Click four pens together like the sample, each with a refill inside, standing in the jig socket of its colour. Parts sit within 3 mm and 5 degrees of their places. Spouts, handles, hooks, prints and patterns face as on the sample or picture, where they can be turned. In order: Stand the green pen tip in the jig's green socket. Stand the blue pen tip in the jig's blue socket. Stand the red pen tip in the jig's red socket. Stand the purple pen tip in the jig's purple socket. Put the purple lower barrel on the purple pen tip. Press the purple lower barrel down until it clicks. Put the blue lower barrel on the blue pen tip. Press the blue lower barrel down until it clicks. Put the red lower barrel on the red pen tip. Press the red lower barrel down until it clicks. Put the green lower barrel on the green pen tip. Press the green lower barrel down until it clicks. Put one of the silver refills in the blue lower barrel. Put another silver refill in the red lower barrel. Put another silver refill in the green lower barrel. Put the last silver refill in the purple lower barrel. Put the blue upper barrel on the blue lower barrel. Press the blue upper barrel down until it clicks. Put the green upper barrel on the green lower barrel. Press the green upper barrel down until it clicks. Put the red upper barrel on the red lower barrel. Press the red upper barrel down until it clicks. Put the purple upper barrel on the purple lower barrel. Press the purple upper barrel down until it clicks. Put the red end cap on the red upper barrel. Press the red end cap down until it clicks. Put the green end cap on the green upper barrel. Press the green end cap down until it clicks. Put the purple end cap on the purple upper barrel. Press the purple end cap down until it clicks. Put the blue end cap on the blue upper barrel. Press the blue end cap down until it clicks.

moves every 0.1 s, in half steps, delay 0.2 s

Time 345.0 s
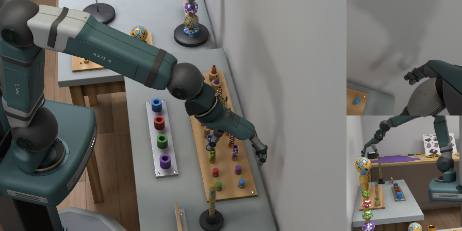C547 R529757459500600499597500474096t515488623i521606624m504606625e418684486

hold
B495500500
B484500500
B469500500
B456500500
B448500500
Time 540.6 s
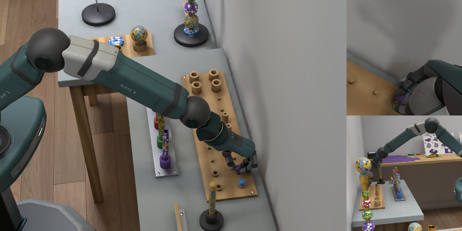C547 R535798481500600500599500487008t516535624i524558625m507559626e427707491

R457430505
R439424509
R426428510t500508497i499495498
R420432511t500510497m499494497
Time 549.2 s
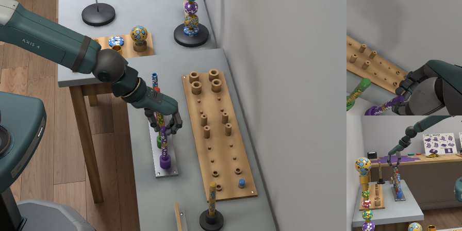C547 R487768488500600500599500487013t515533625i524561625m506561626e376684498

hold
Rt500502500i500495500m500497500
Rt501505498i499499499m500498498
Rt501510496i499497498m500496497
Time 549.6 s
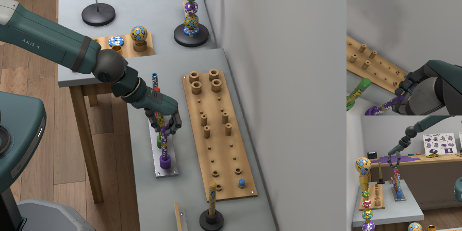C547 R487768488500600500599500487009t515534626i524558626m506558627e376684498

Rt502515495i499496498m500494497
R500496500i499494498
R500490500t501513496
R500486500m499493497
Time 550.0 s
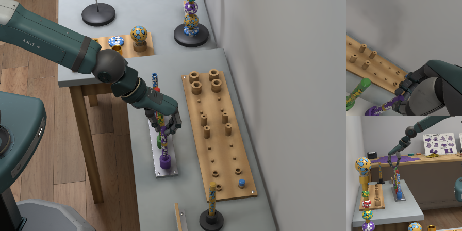C547 R487768488500600500599500487008t515536624i524558625m507558626e376684498

R500484500
R500486500
hold
hold
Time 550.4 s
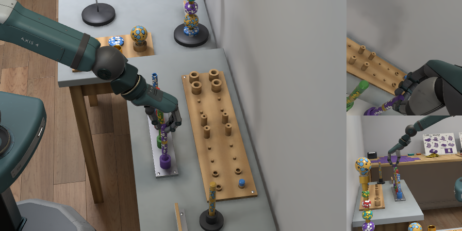C547 R487765488500600500599500487007t515536624i524558625m506558626e375684498

hold
R498508500
R496518502
R498518502
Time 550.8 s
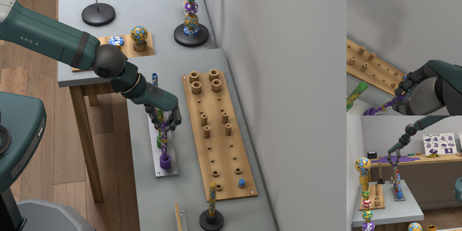C547 R487765488500600500599500487007t515536624i524558625m506558626e375684498

R500512500t501509497i499495498m500495498
R500506500t500503499i500498499m500498499
Rt500499500i500501500m500501500
Rt500497500i500504500m500503500
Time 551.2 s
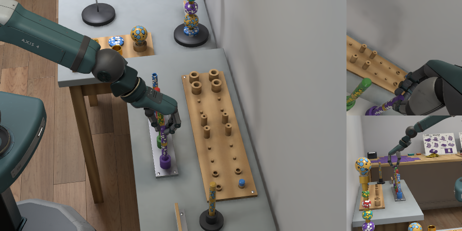C547 R487768488500600500599500487008t515535625i525558625m506558626e376684498

Rt500497500m500504500
Ri500503500
Ri500501500
hold
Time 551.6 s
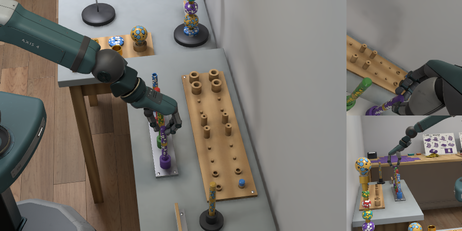C547 R487768488500600500599500487015t515532625i525562625m506562626e376684498

R500498498t500497500i499503500m500503500
R500484498
R502468498
R515464496
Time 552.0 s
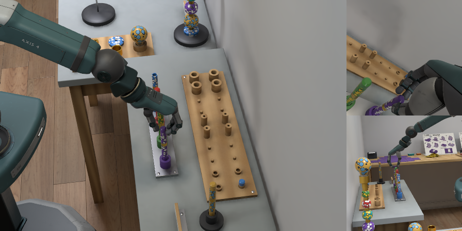C547 R487766488500600500599500487019t515530625i524564625m506564626e375684498

R534474488
R557498480500502500500
R573520474500504500500
R580534471500504500500
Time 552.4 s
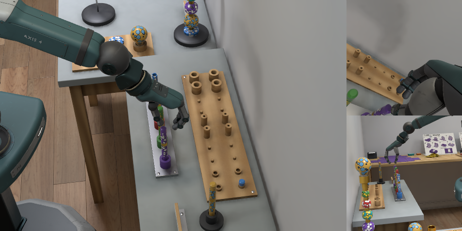C547 R494761485500600500599500486021t515529625i524565625m506565626e381684497

R578542471
R576548470500504498500
R576552472
R573554474500502498500
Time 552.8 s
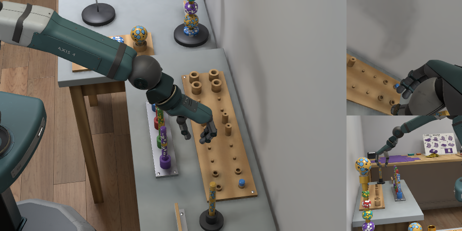C547 R511770479499600500599501484021t515529625i524565625m506565626e400690494

R571556474500502498500
R569560474500502498500
R565564475
R555566480500502498500
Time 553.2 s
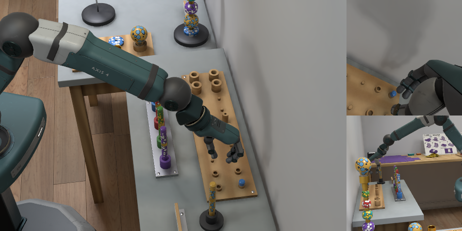C547 R527783474499600500598501482021t515529625i524565625m506565626e417699490

R540564484
R521554490
R506540497
R500522500
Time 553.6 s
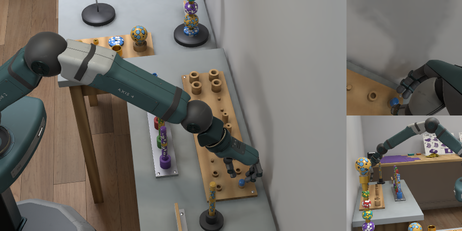C547 R536796470499600500598501481021t515529625i524565625m506565626e428709487

hold
R500502500
hold
hold
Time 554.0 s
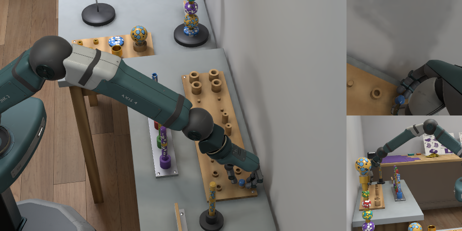C547 R537799470500600500598500481021t515529625i524565625m506565626e429710487

hold
Rt500506500i500495500m500494500
hold
Rt500506500i500495500m500494500
Rt500506500i500495500m500494500
Rt500500499i500495500m500499499
Rt500500499i500495500
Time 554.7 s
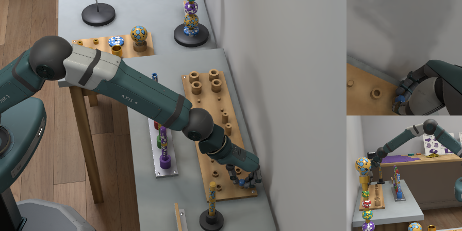C547 R537799470500600500598500481011t515534625i524560625m506560626e429710487

Rt500505498i500499499m500496498
Rt501511498i499499499m500494499
Rt501513497i499498498m500494498
Rt501511497
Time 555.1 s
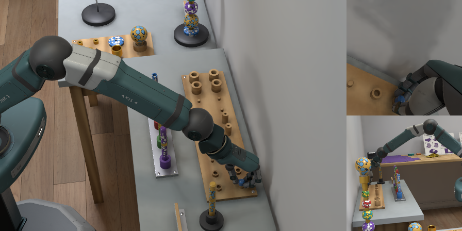C547 R537799470500600500598500481009t515534624i524557625m507559626e429710487

R498494500i499496499m499493497
R500484500
R491468509500498500500
R477454528500496500500
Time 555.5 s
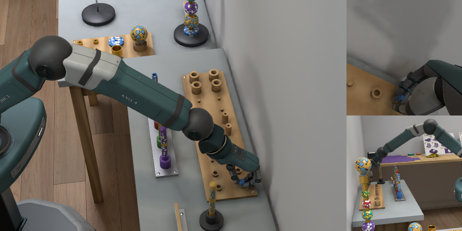C547 R536798470500600500598500481008t515536624i524558625m506559626e428709487

R460446548500492500500
R449444563500490500500
R443448572500488500500
R441452576500488502500t500511497i499494498
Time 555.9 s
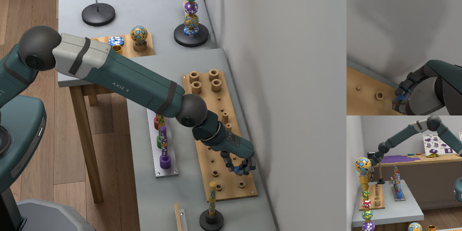C547 R530788478500600500599499485008t515536624i524558626m506559626e419700491

R439456578502488502500t500512496m500493497
R439458580502486502500m500492497
R436458581500486500500
R436460581500484500500
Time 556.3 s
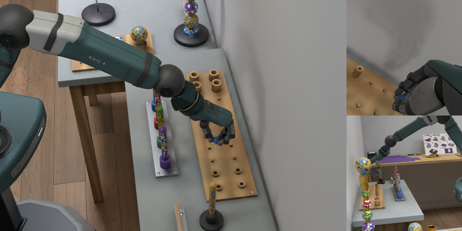C547 R517778494500600500600500494007t515536624i524558625m506559626e404691497

R436462581500484502500
R436464583502482502500
R436466585502482502500
R436468585500480502500
